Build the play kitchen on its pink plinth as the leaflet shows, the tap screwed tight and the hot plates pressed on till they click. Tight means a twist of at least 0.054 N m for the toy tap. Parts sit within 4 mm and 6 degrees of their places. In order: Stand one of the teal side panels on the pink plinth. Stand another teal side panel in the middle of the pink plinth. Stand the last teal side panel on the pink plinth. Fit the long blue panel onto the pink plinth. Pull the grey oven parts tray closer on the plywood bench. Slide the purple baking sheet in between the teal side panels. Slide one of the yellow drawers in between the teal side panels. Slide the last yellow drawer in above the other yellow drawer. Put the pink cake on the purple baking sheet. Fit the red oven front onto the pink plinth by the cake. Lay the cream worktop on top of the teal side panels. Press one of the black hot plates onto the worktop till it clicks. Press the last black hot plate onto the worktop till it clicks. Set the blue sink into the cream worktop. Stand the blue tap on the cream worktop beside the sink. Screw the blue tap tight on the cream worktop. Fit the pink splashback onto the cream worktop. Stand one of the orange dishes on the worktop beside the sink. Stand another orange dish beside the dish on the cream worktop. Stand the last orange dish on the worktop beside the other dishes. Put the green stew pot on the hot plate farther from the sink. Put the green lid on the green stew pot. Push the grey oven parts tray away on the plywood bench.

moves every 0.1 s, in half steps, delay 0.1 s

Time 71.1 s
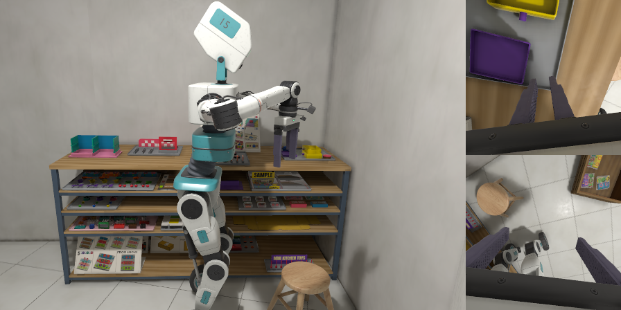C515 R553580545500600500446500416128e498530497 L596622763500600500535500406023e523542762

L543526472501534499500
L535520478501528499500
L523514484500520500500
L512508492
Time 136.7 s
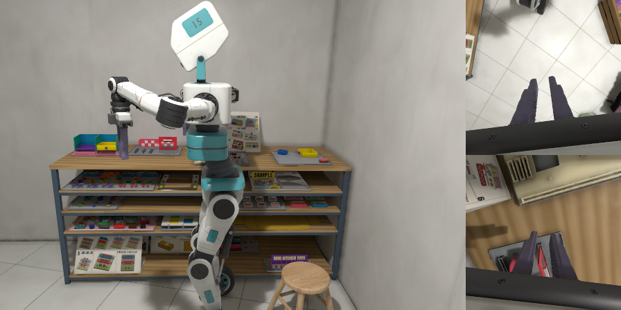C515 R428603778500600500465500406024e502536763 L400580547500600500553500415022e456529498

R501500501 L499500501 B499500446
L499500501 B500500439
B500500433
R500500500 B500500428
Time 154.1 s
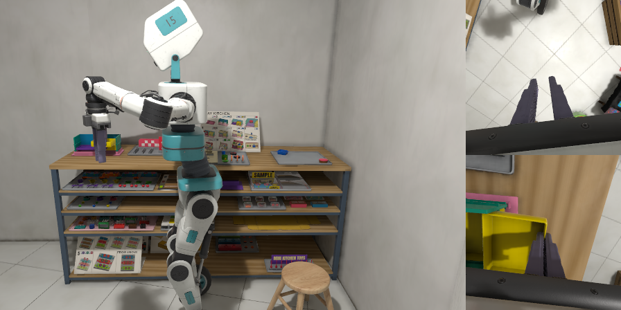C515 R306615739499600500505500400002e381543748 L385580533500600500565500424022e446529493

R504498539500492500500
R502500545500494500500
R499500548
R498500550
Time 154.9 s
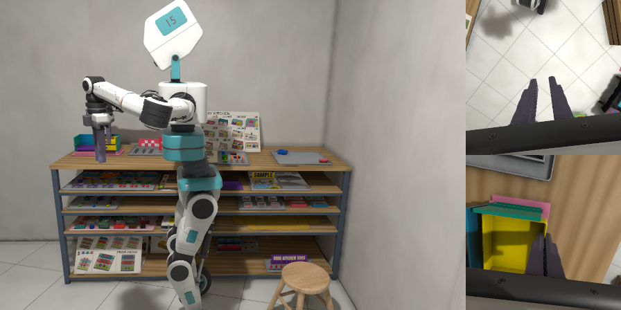C515 R305615759499600499510499401002e380543747 L385580533500600500565500424022e446529493

R499504510
hold
hold
hold
R500500500500498500522
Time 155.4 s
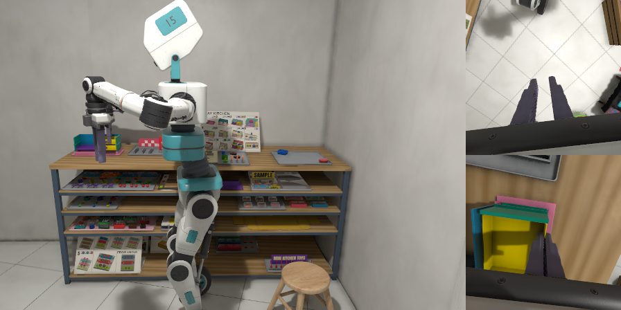C515 R305616761499600500510500401002e379543746 L385580533500600500565500424022e446529493

hold
R500500500500500500500
hold
hold
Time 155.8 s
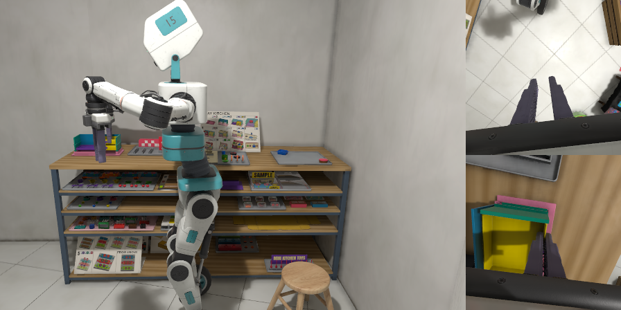C515 R305616761499600499511500401014e379543746 L385580533500600500565500424022e446529493

hold
R500494500
R500482500
R503460500500500500540
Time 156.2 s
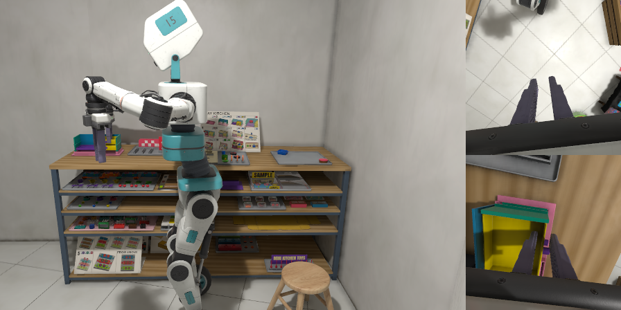C515 R305615761499600500511500401024e379543746 L385580533500600500565500424022e446529493

R508436500500498500540
R533438500500490500540
R571464495500478500540
R599486494499470499535
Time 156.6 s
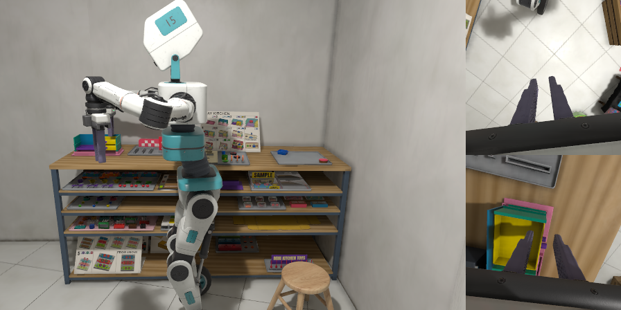C515 R310603761498600500516500401049e383539750 L385580533500600500565500424022e446529493

R607496493499468499500
R606502492500468497500
R606504492500468497500
R607504493497468497500
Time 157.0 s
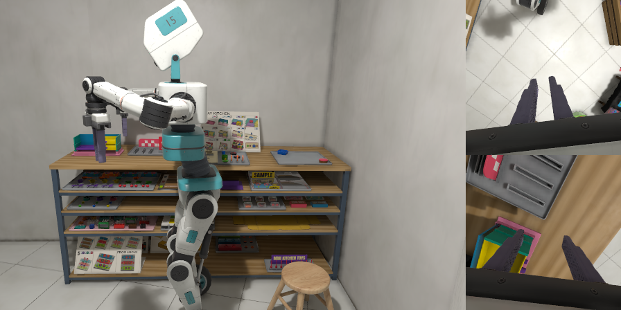C515 R333603760499600501540501408074e406535762 L385580533500600500565500424022e446529493

R607502493497468497500e601472512
R603502492499468499500e595480504
R595502492499470499500
R576502494497478497500
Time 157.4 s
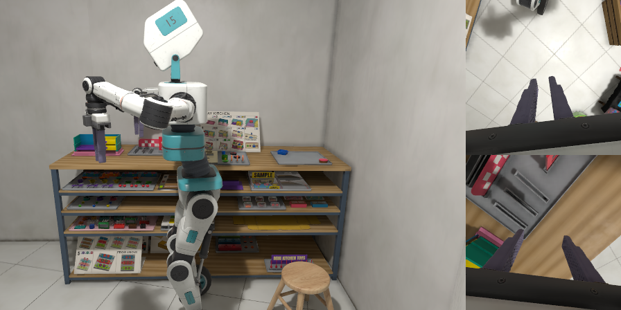C515 R356603759499600501560501420074e429529765 L385580533500600500565500424022e446529493

R549502497497486497500
R527502498499492499500
R511502500
hold
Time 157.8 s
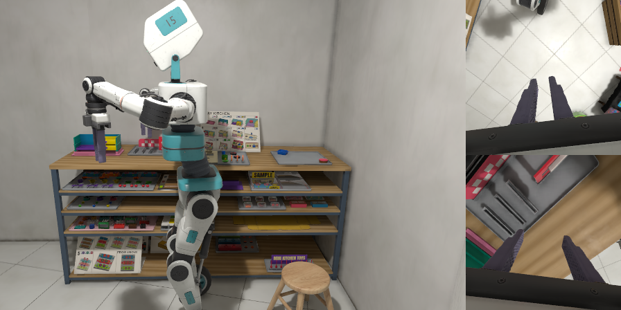C515 R366603759499600500568500427074e440526764 L385580533500600500565500424022e446529493

hold
hold
B500500495
B500500481
R501500501 L499500501 B500500465
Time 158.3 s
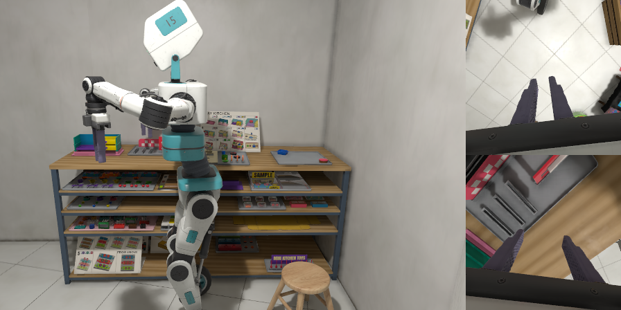C515 R367603759500600500568500426074e441526764 L384580533500600500565500424022e445529493

B500500457
B500500463
R500500500 B500500478
B495500494
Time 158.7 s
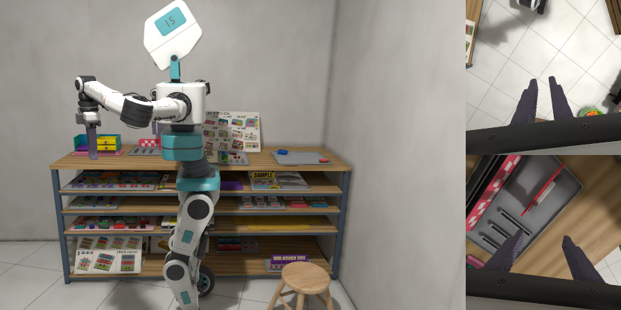C515 R382603768500600499559500419074e457526765 L373580542500600500555500417022e429529495

R499500499 L501500499 B482500501
B467500502
B455500500
B450500500
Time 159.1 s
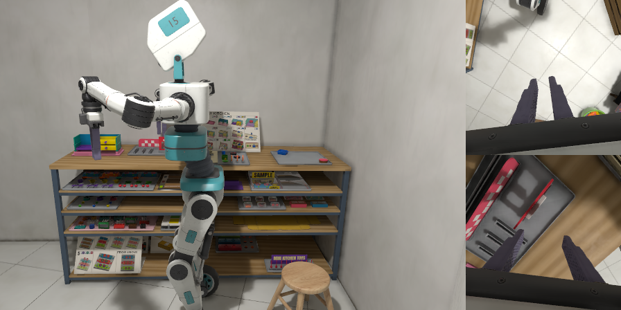C515 R390603769500600500558500418074e465526766 L380580543501600500555500416022e435529495

B454500500
B464500500
B479500500
B494500498
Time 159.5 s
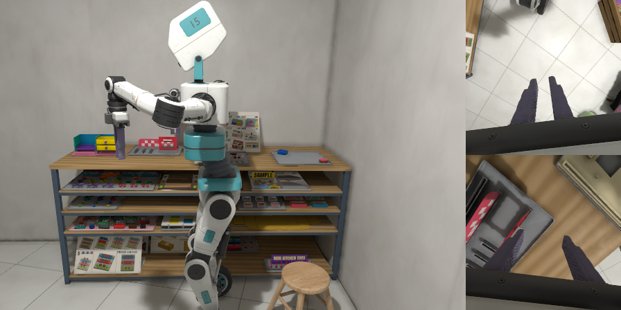C515 R411603771499600500558500418074e485526767 L400580544500600500555500416022e456529497

B502500493
B503500485
B501500476
B499500468
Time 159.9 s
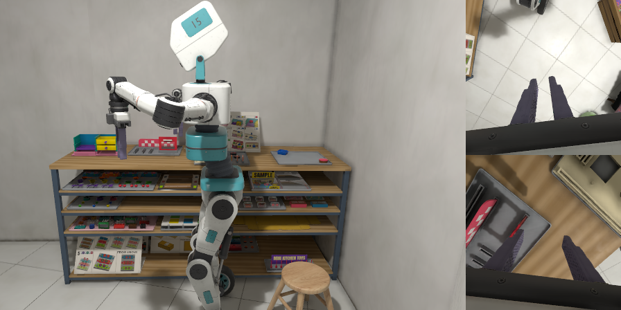C515 R414603772500600500556500417074e489526767 L399580546500600500553500415022e454529498

R501500501 L499500501 B499500461
B499500454
R501500501 B500500447
B500500440
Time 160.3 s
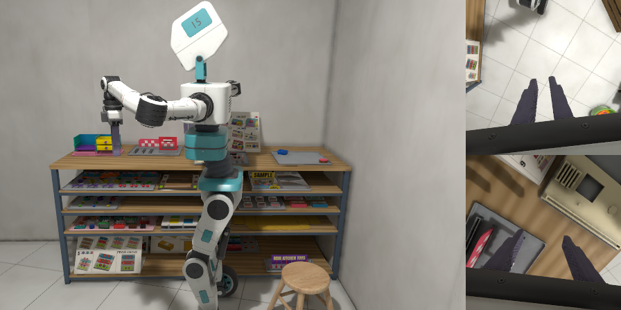C515 R432603780500600500546500411074e505526765 L389580557500600500542500409022e438529502

B500500435
B500500430
B500500427
B500500424
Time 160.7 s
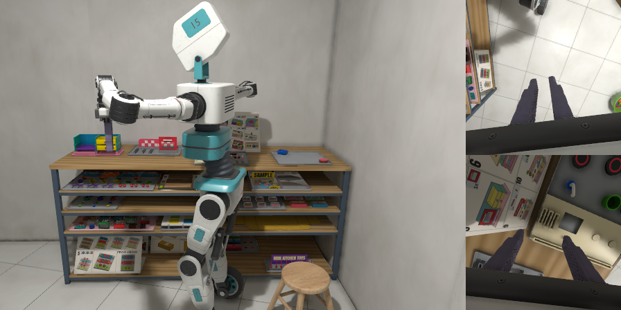C515 R462603787499600500527500404074e531526758 L376580577500600500524500403022e412529514

R501500499 B500500421
L499500501 B500500420
B500500419
B500500420
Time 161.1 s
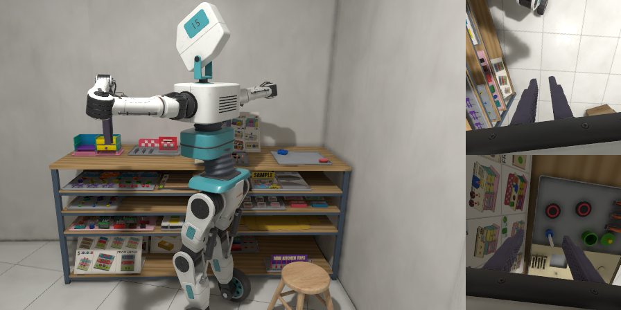C515 R500603787499600500503500400074e560526742 L366580604500600500499500400022e386529534

B500500421
L501500499 B500500424
B500500427
B500500430
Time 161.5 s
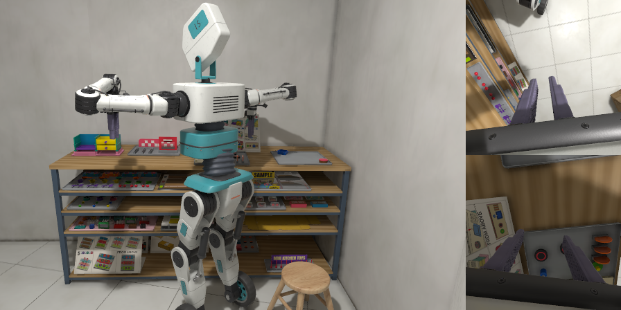C515 R537603778499600500479500402074e584526720 L362580634500600500475500403022e364529561

B500500435
B500500440
B500500446
R499500501 B500500453
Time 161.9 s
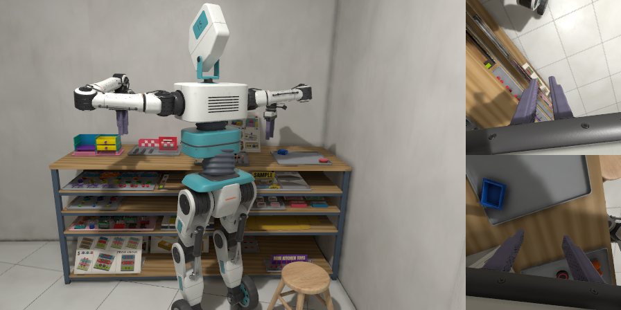C515 R565603764499600500460500409074e600526698 L365580658500600500456500410022e352529586

B500500461
L499500499 B500500468
B500500476
B500500484
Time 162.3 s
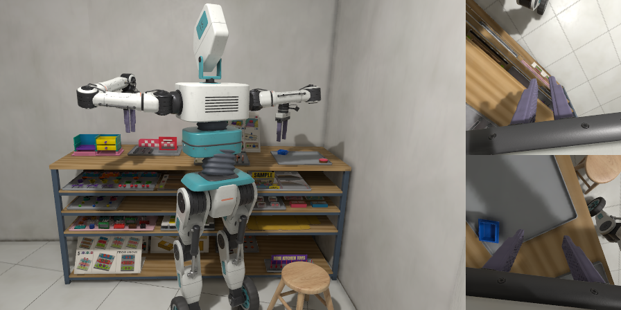C515 R581603753499600500448500414074e607526683 L369580673500600500445500417022e347529603

R499500501 L500500497 B500500492
hold
L500500500
hold
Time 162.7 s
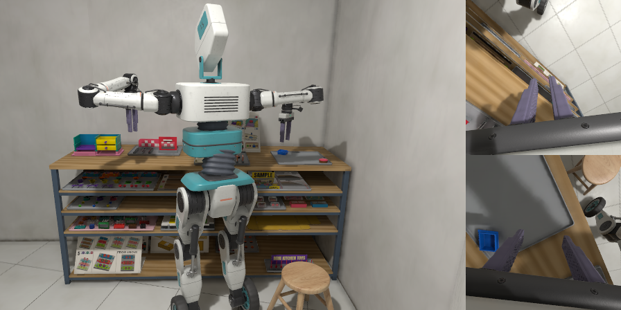C515 R584603750499600500446500416074e608526679 L370580676500600500442500418022e346529607

hold
R511504500500496500500
R524508498500492500500
R547516497500488500500
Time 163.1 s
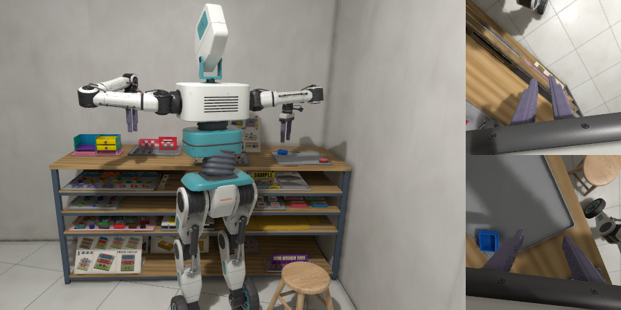C515 R586604750499600500448500415074e608526679 L370580676500600500442500418022e346529607

R566522496500482500500
R582528494500476500500
R592532492500474500500
R596532494501474499500e501508496
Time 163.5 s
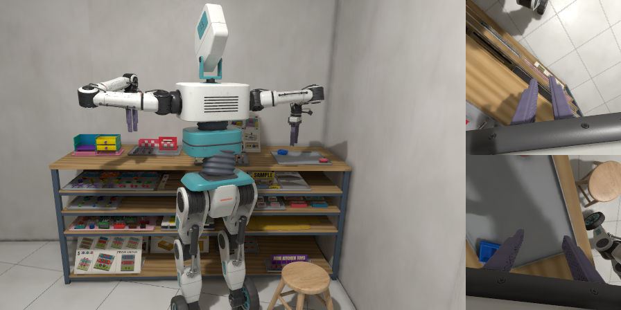C515 R601609750499600500461499408074e608525677 L370580676500600500442500418022e346529607

R595532495501474499500e501514501
R593532494501472499500e500510508
R593532494500472497500e499510516
R593532494500474497500e499516524
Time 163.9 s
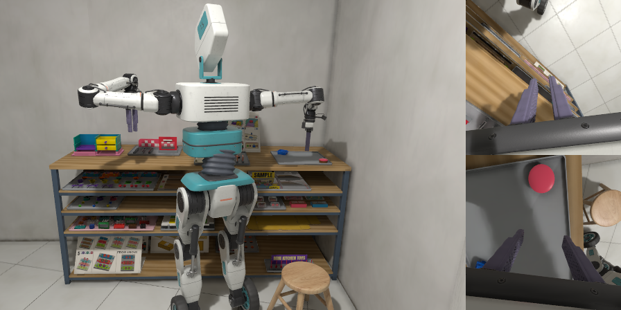C515 R623616749499600500481500402074e608527678 L370580676500600500442500418022e346529607

R593532497501474499500e498520531
R586528495501474499500
R573524495500478497500
R552518497500484497500
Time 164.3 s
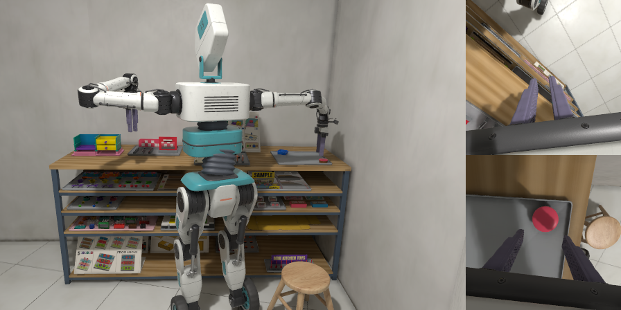C515 R642623748499600500500500400074e608531685 L370580676500600500442500418022e346529607

R531512499500490497500
R514504499
R504500501
hold
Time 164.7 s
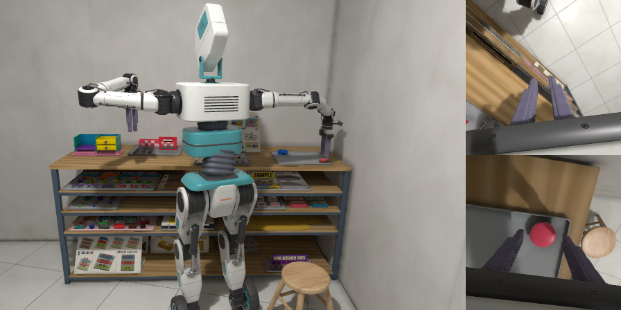C515 R648625748500600500506500400074e607533690 L370580676500600500442500418022e346529607

R500500500500500500500
hold
R500500500500502500493
R497500500500508500500
R493500499500514503500
R487500499500524503500
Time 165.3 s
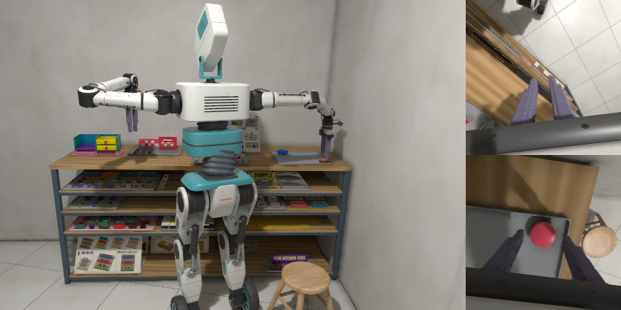C515 R648625748500600500503500400074e607533690 L370580676500600500442500418022e346529607

R484500499502532504500
R483500498502536504500
R483500498502536504500
R483500501502536504500
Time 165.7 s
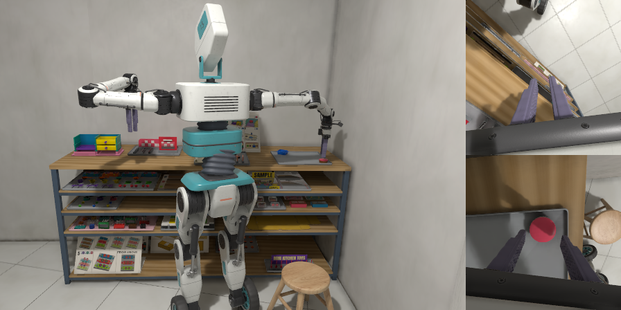C515 R645625748497600501481501402067e607532688 L370580676500600500442500418022e346529607

R486500503502536504500e502504489
R486500503502536504500
R485500505502536504500
R486500506502534504500
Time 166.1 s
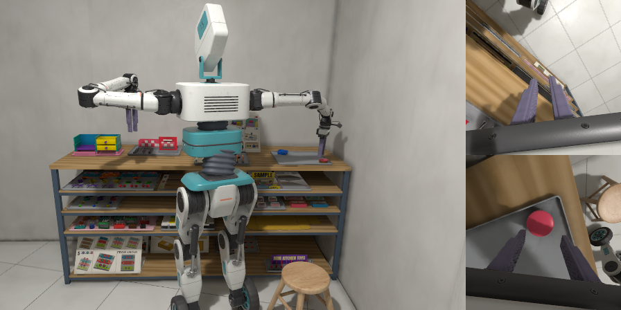C515 R642625748495600503454501411067e608532685 L370580676500600500442500418022e346529607

R489500506503534506500
R492500506504536504500
R492498506503536503500
R490498507503536503500
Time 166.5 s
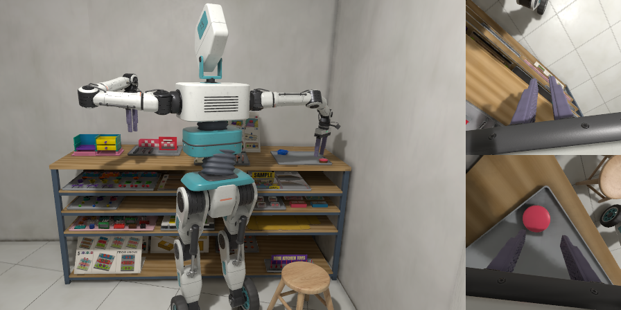C515 R639625749493600507432500427067e608531684 L370580676500600500442500418022e346529607

R493500510503536503500
R495500509503534503500
R497500509504534501500
R499500507504536501500
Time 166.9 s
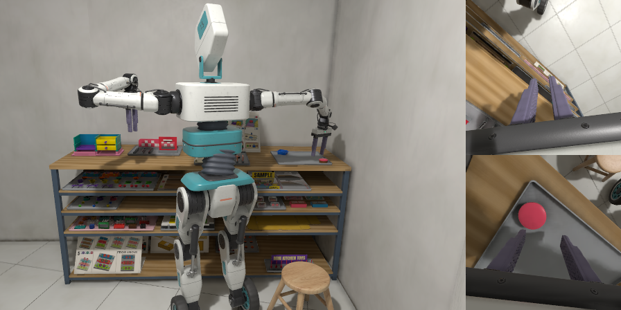C515 R637625751493599511414500448067e608530683 L370580676500600500442500418022e346529607

R499500507504536501500e503502491
R500500508504536501500
R503498508504536501500
R504498504504536501500
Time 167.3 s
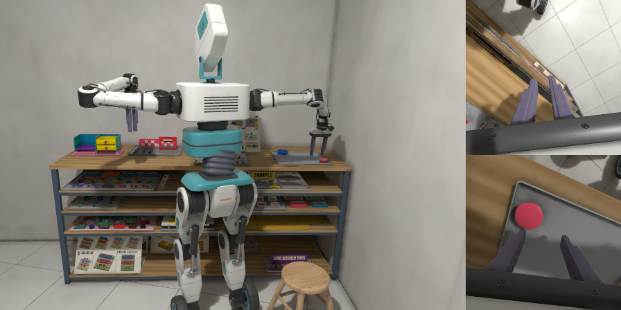C515 R637625753496599515403500474067e608529681 L370580676500600500442500418022e346529607

R504500504504534501500
R507500504503534500500
R509500505504536498500
R507500504506536500500
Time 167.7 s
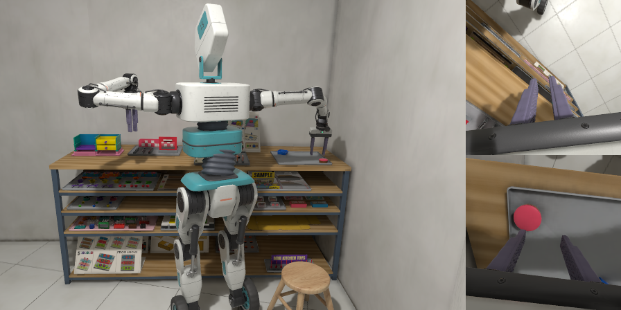C515 R638625754500598518400500501067e608528680 L370580676500600500442500418022e346529607

R510498501506536500500
R511498500504536498500
R513500498504534498500e500496494
R511500497504534498500
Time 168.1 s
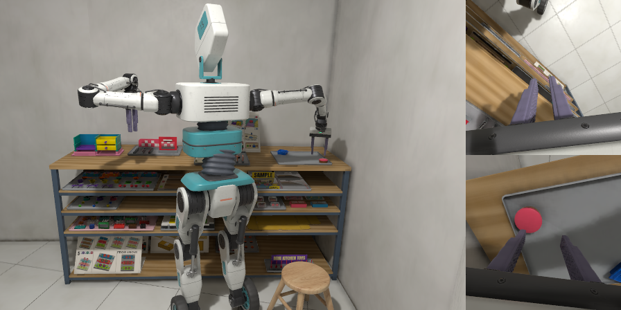C515 R640625754507598521404500529067e608525679 L370580676500600500442500418022e346529607

R513500495504536498500
R514500494503536497500
R514500491503536497500
R514500488504536498500
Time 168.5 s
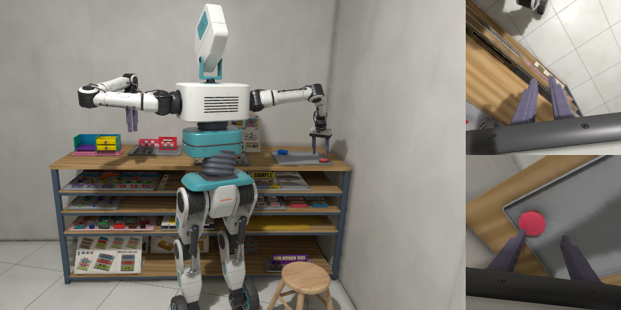C515 R643625753514597521416500554067e608523679 L370580676500600500442500418022e346529607

R514498485504536498500
R514498485503536497500
R514500485503534497500e500496500
R511500488501526499500e500498500
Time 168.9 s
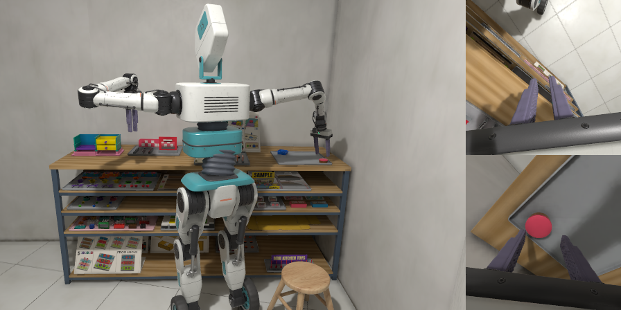C515 R647624751521596519434500575067e607520679 L370580676500600500442500418022e346529607

R508500491501518499500
R504500496501510499500
hold
hold
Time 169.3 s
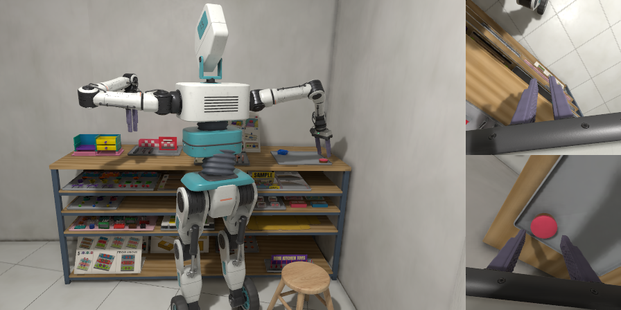C515 R648624749525595517446499584067e607519679 L370580676500600500442500418022e346529607

hold
R500510500
R499520499499500499507
R500528500
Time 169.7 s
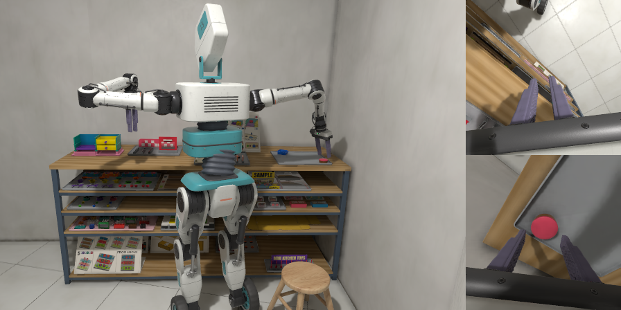C515 R648626749525595517446499584067e607519679 L370580676500600500442500418022e346529607

R500534500
R499530501
R499522501
R500510500
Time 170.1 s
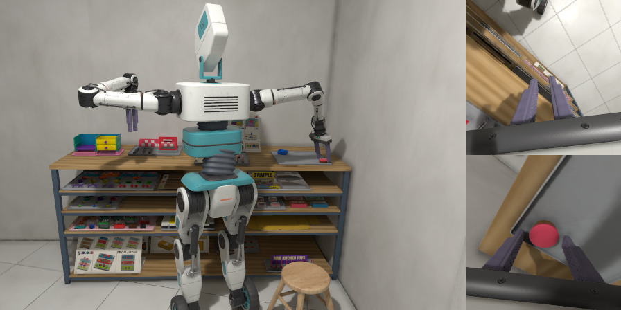C515 R648632749525595516446500584074e607522683 L370580676500600500442500418022e346529607

hold
hold
R500500500500500500460
R500500500500500500460
R500500500500500500460
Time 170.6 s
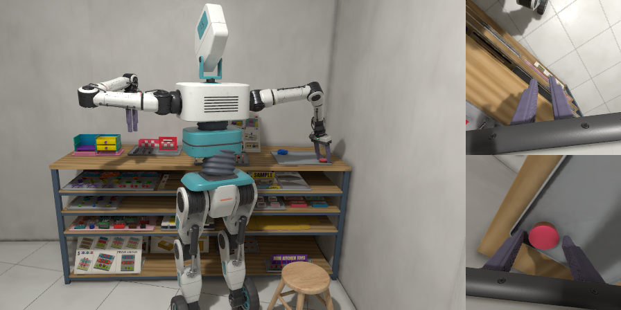C515 R648633749525595516446500584074e607522684 L370580676500600500442500418022e346529607

hold
R500500500500500500460
R500500500500500500490
R500500500500500500490
R500500500500500500490
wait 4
R500488500
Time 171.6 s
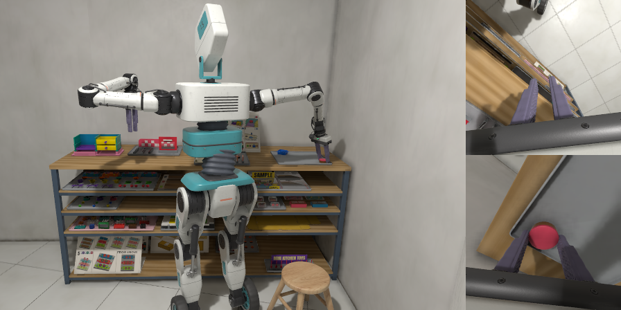C515 R648633749525595516446500584054e607522684 L370580676500600500442500418022e346529607

R496474502
R475458504
R448452512e498476476
R426454518500498500500
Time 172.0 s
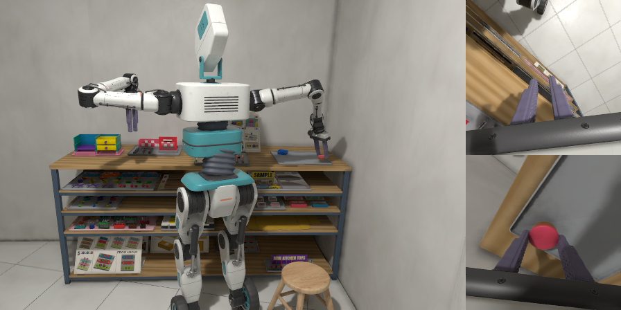C515 R644626749526595516446500584054e607519681 L370580676500600500442500418022e346529607

R409462525
R403466525499498501500
R400466525499498501500
R400466525500496503500e499498504
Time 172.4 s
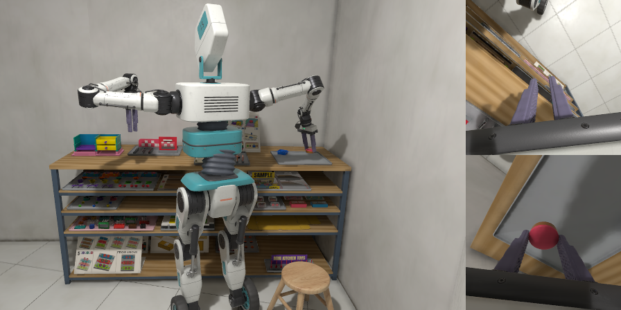C515 R624617754526595517445500583054e606514679 L370580676500600500442500418022e346529607

R402466523e502506504
R403464525500498500500
R402464526500498500500
R400466525499498501500
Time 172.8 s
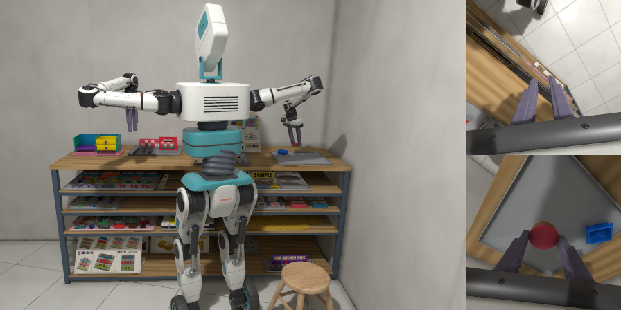C515 R602609759525595517443500582054e606514681 L370580676500600500442500418022e346529607

R403466525499496501500
R410470523
R420474521
R443480515500498500500
